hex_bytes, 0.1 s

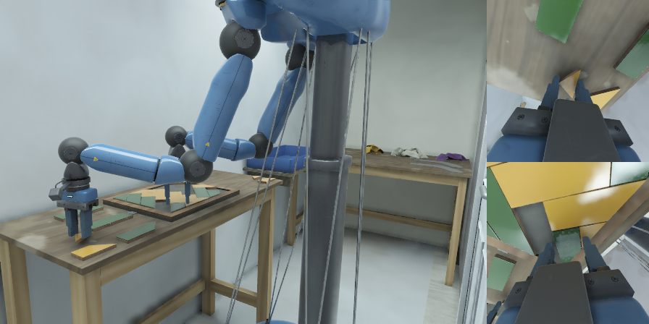R -223 358 1180, 1 100 0, 97 0 23, 57. L -439 370 904, 0 100 1, 96 0 -29, 33. Base. Camera 388, 0 18 98, 100 -2 0

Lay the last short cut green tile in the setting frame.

8B48117C17FE80182F56D8627F77A08047FE772C07800800800
